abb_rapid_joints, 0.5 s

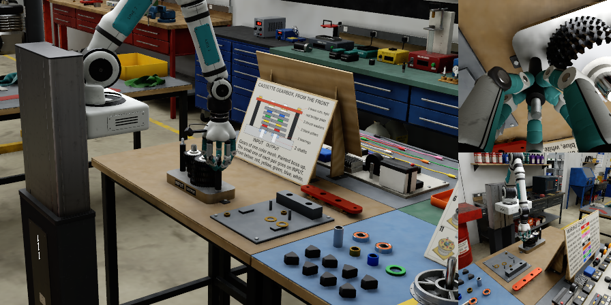R joints 23 28 134 0 18 -41, 392 -139 108, -1 0 -100, 95 31 0, 15, tips 0 -14 146, 15 -5 146, 10 13 146, -9 13 146, -14 -5 146. Torso joints 839. Base. Camera -803 -1834 817, 56 77 -31, 81 -59 2
MoveAbsJ [22.8,27.6,134.4,-0.2,18.2,-40.7], vmax, fine, tool0;
g_MoveTo 15.2;
Set_thumb [0.0,-14.4,146.3];
Set_index [14.8,-4.5,146.3];
Set_middle [9.8,13.3,145.8];
Set_ring [-9.4,12.9,146.5];
Set_little [-13.8,-4.6,146.5];
Set_torso [838.7];
Set_base [0.0,0.0,0.0];

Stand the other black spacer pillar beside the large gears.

MoveAbsJ [22.8,27.6,134.5,-0.2,17.9,-40.6], vmax, fine, tool0;
g_MoveTo 17.4;
Set_thumb [0.0,-15.4,146.4];
Set_index [15.8,-4.4,146.2];
Set_middle [10.3,14.4,145.2];
Set_ring [-10.2,14.0,146.1];
Set_little [-14.9,-4.6,146.5];
Set_base [-0.1,0.0,0.0];
